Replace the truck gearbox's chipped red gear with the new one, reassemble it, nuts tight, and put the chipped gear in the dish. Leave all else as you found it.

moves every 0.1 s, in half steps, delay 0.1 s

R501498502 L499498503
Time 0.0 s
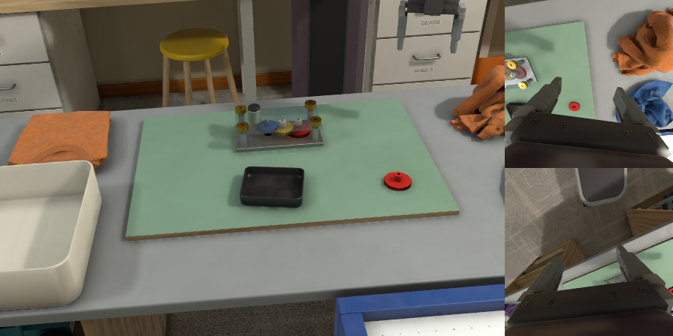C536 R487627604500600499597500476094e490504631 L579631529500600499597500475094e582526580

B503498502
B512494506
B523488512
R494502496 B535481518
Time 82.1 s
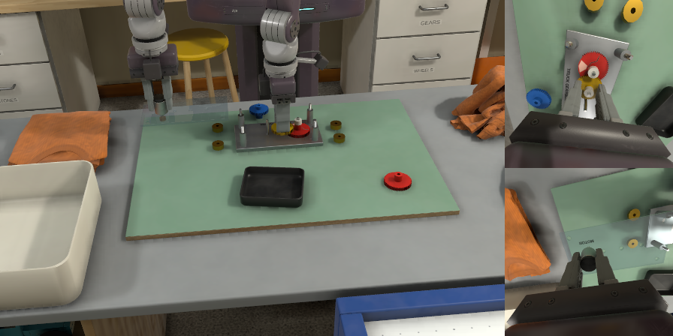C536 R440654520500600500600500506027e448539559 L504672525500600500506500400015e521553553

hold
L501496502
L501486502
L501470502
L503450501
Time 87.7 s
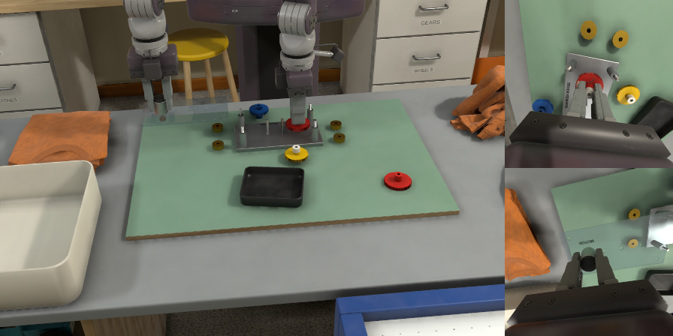C536 R440654520500600500600500506027e448539559 L513665525500600499506499400015e528545556

L527442464
L543474444
L554510427
L558528421
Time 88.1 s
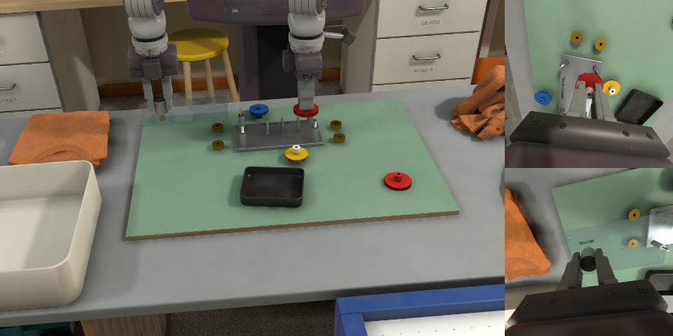C536 R440654521500600499600500506027e448539559 L519657516500600500506500400015e535544552

L560530420
L560530420
L559532423
L547546436
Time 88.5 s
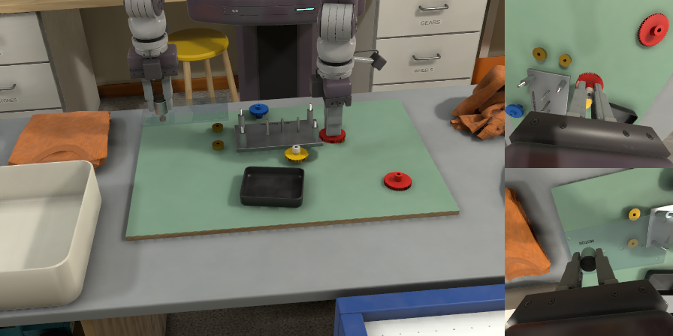C536 R440654520500600500600500506027e448539559 L532663498500600500506500400015e542555541

L533556456
L519552476
L506534493
L501516502498500501500
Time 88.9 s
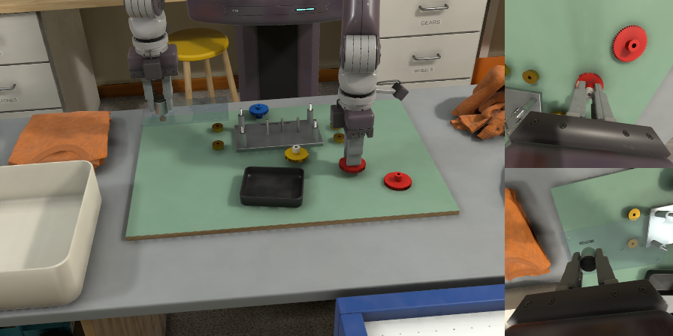C536 R440654520500600500600500506027e448539560 L538674490500600500506500400015e544565536

hold
L501500502
hold
L501500502500500500510
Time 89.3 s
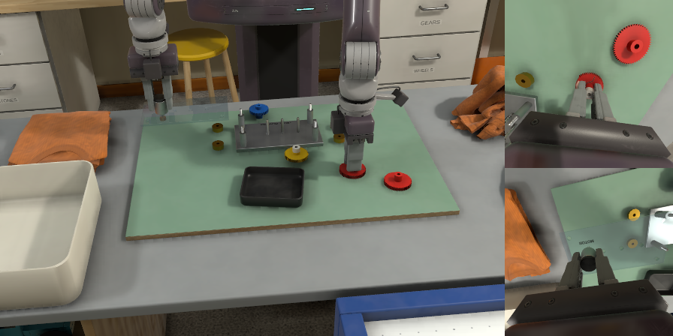C536 R440654521500600500600500506027e448539559 L538675490500600499506499400015e544565536

hold
hold
hold
hold
L501492502
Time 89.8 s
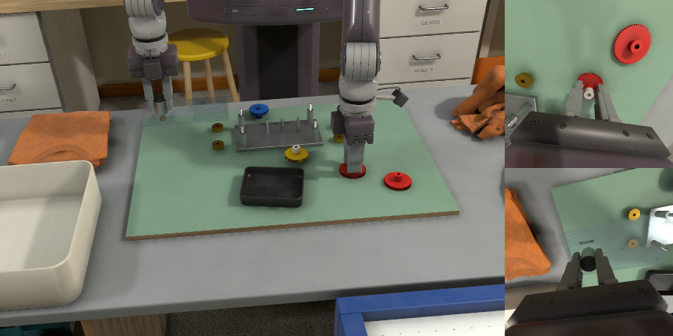C536 R440654520500600500600500506027e448539559 L538675490500600499506499400025e544565536

L501488502
L501484502
L501486502
L500490500
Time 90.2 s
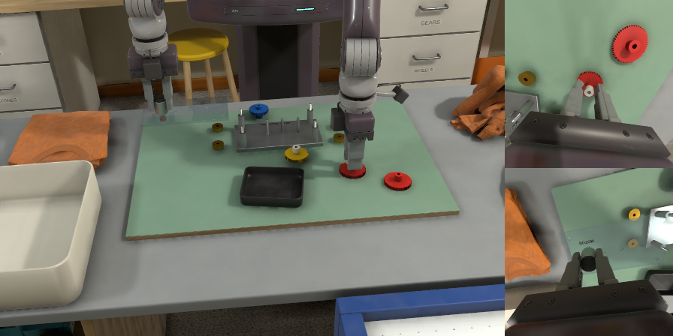C536 R440654520500600500600500506027e448539559 L538673490500600499506499400025e544563536

hold
hold
L501498502500500500486
hold
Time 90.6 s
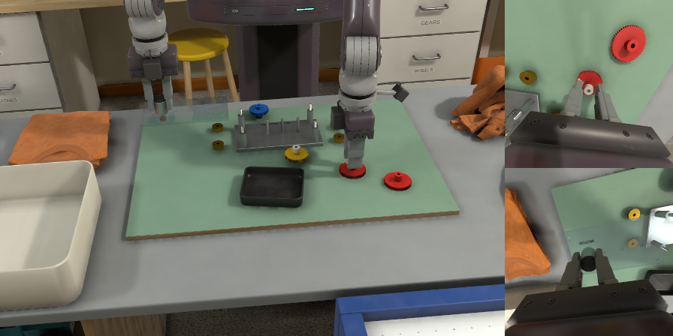C536 R440654520500600500600500506027e448539559 L538672490500600500506500400015e544563536

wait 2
L501496502500500500495
L501484502
L506470500
L531462486
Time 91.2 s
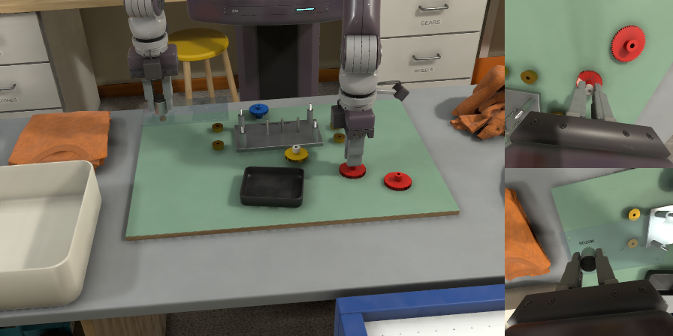C536 R440654520500600500600500506027e448539559 L538670490500600499506499400015e545561537

L559464470
L577484461
L585502458
L567510467
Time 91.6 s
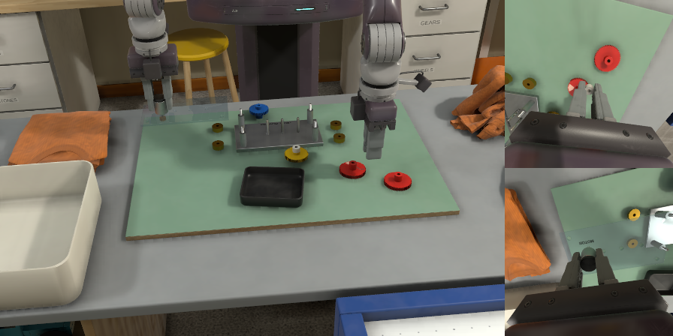C536 R440654520500600500600500506027e448539559 L551665483499600500506500400015e554563535

L541506478
L518500491
L506498500
hold
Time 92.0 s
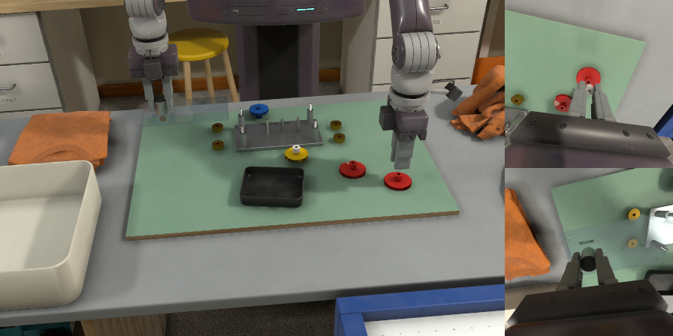C536 R440654520500600500600500506027e448539560 L559666478500600500506500400015e557566533

hold
L499510503
L498520505
L498526505
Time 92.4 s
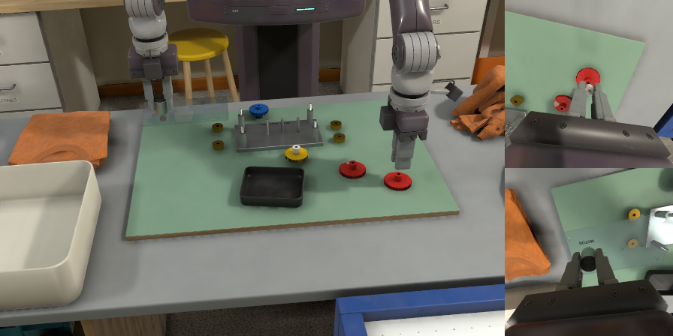C536 R440654520500600500600500506027e448539559 L559668479500600500506500400015e557568533

L499522503498500501500
L500512500
L501504502
L501500502
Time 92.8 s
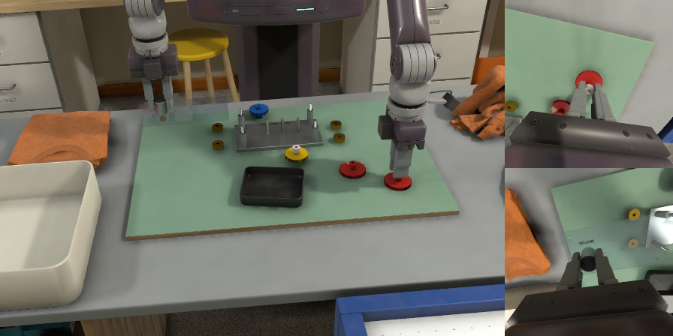C536 R440654520500600500600500506027e448539559 L558672479500600499506499400015e557570532

hold
hold
L501498502500500500510
hold
hold
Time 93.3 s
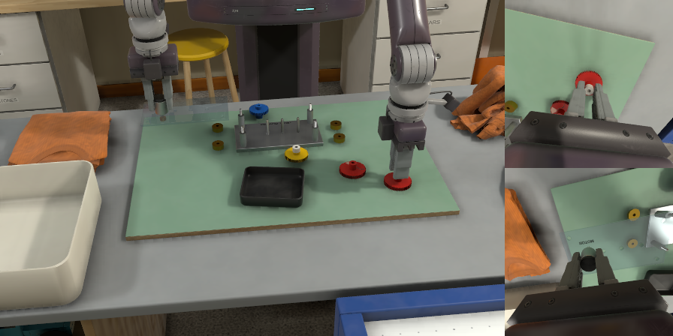C536 R440654520500600500600500506027e448539559 L559672479500600499506499400025e557570532

hold
L499500503500488500500
L499506503500466500500
L501510502500452500500
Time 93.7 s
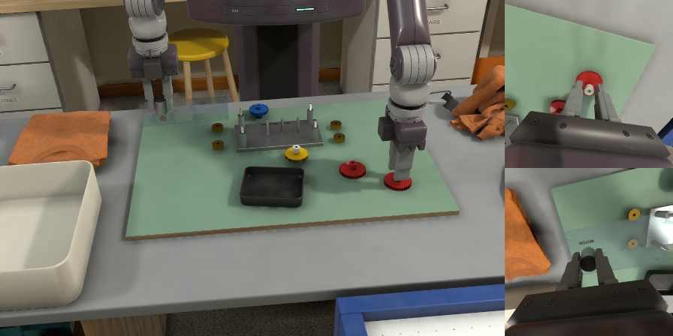C536 R440654520500600500600500506027e448539559 L558673479500600499518499402025e557571532

L501510502500448500500
L500508500500460500500
L501504502500480500500
L501500502500496500483
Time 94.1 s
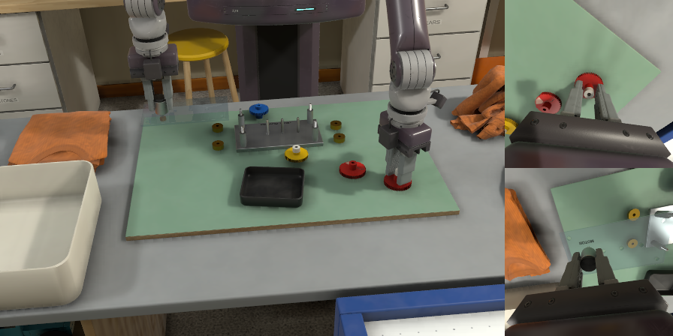C536 R440654520500600500600500506027e448539559 L559675479500600500544500410025e557572532

hold
hold
hold
L501490502
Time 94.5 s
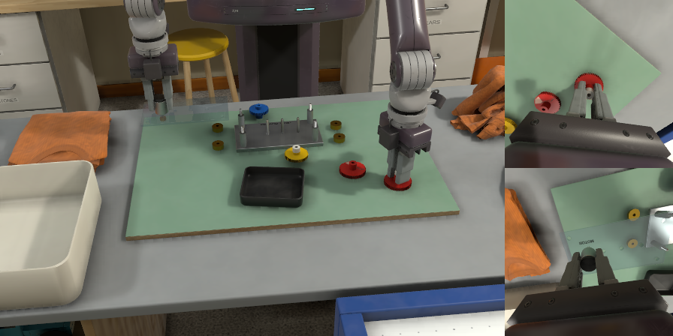C536 R440654520500600500600500506027e448539559 L559675479500600500544500410015e557572532

L501478502500502500500
L499458503500506500500
L496434506500510500500
L482430521500512500500
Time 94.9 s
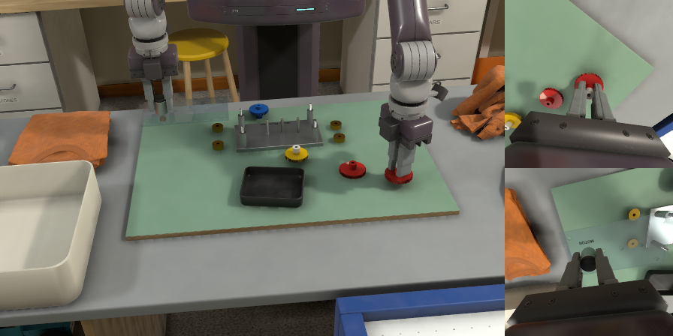C536 R440654520500600500600500506027e448539559 L558667479500600499540499408015e556566534

R501496502499500498500 L459446545500512500500
L440468563500512500500
L430486571502512499500
L428496576503512501500
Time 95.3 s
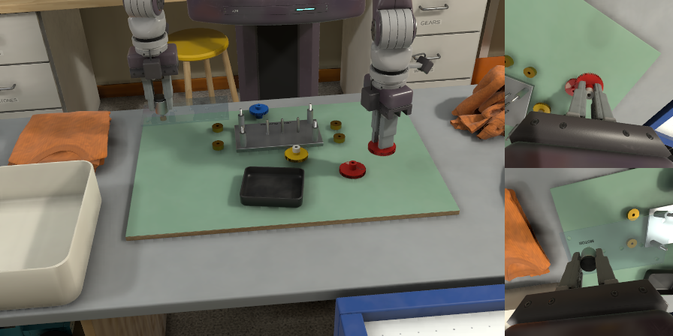C536 R440654520500600500600500506027e448539560 L547659490500600499532499405015e550553541

L428500576501514502500
R501498502 L430498575501514502500
L430498575503512501500
L428500578502512499500
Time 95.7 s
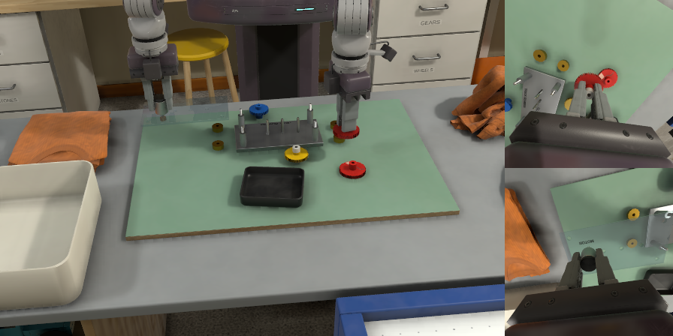C536 R440654520500600500600500506027e448539559 L532659506500600499523499403015e541547548

L428500576500514500500
L429498573501514502500
L436498568503512501500
L452504554503512501500
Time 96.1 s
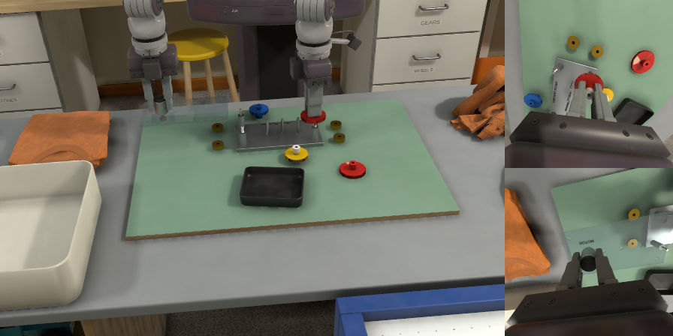C536 R440654520500600500600500506027e448539559 L517659521500600499514499401015e532543556

L472514534501514502500
L486514514501510502500
L496506506
hold
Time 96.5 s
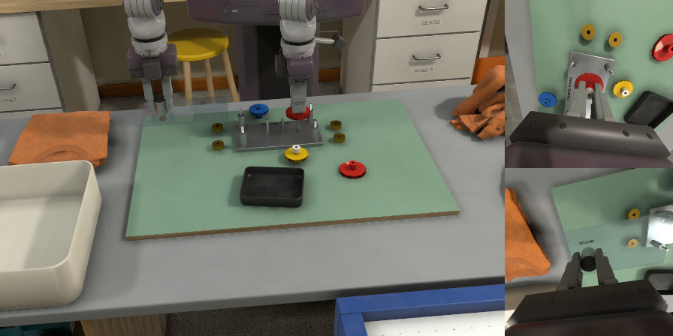C536 R440654520501600500600500506027e448539559 L513661525499600500507500400015e529544557

hold
L501500502
L501504502
L503508501
L503508501
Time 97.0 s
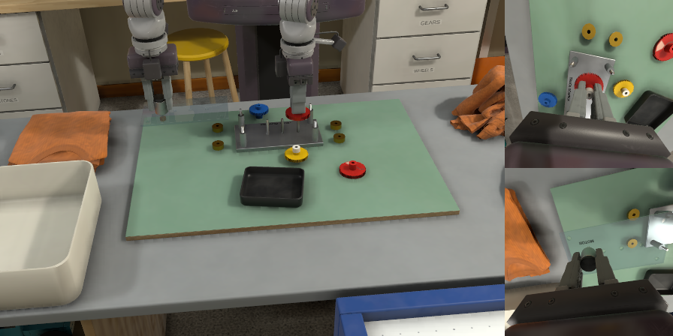C536 R440654520501600500600500506027e448539559 L513662525499600500507500400015e528544556

L501510502
L501510502
L501510502
L501510502
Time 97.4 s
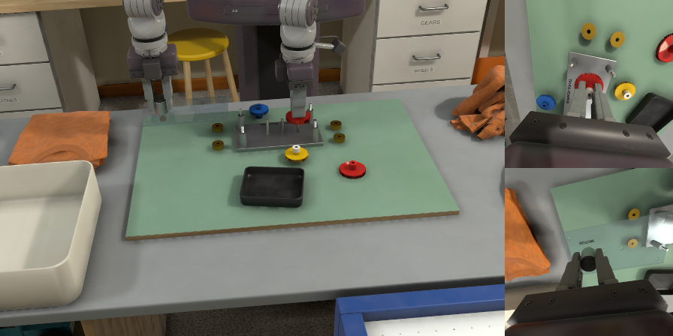C536 R440654520501600499600500506027e448539559 L513664525499600500507500400015e528546555

L501510502
L503510501
L503510501
L501510502
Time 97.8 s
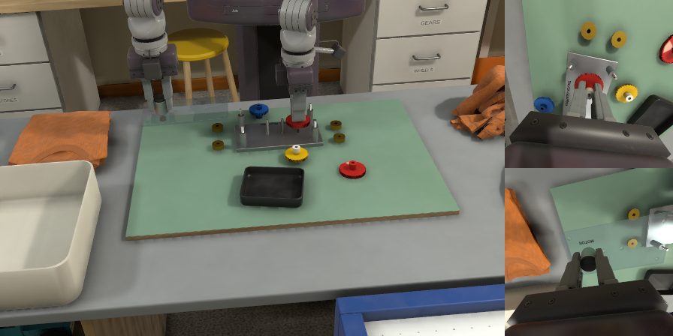C536 R440654520501600500600500506027e448539559 L513667525499600500507500400015e527548554

L501510502
L501508502
L501508502
L501510502
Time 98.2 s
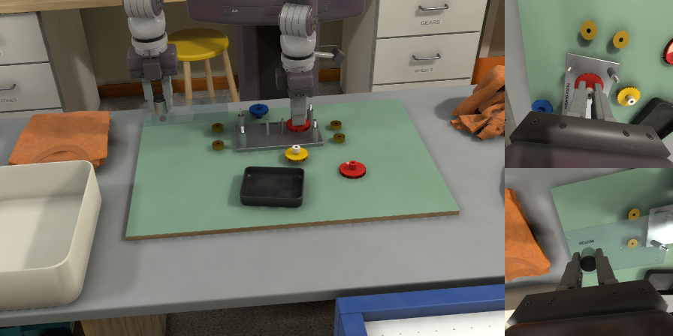C536 R440654520501600500600500506027e448539559 L513669525499600500507500400015e527550553

L501510502
L503510501
L503510501
L501506502
